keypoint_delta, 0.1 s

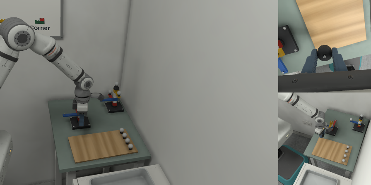R -167 834 1125, 0 100 -1, 17 -1 -99, 30. Camera 968, 7 49 87, 99 -14 0

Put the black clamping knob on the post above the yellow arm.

R484472554502500470498501532
